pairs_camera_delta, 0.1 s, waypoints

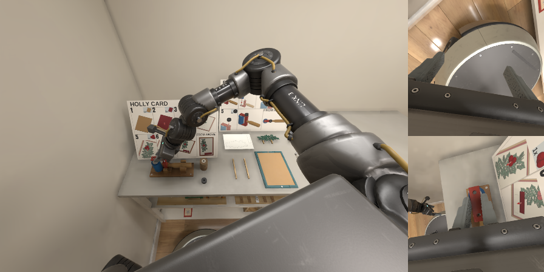R -199 90 589, -60 54 59, -2 -75 66, 19. L -256 789 726, 17 49 85, 70 -67 25, 110. Head -22 49. Camera 1444, 0 -66 -75

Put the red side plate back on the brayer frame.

R: position x=-1 y=+5 z=+5 rotation rx=+0.0 ry=+0.3 rz=+0.3 grip=-5 | L: position x=+0 y=-1 z=+0 rotation rx=+0.0 ry=+0.0 rz=+0.1 | head pan=+0.3 tilt=+0.1
